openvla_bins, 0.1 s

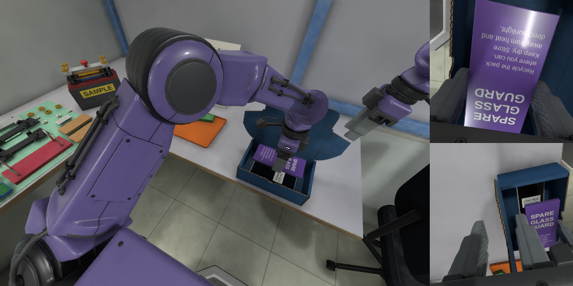R 382 -35 491, -25 58 78, -47 63 -62, 35. L 214 52 575, 0 66 75, 47 -66 59, 73. Base. Camera 575, 0 -66 -75

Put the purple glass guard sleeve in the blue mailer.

128 128 128 128 128 128 94 129 137 139 128 128 128 188 128 128 128
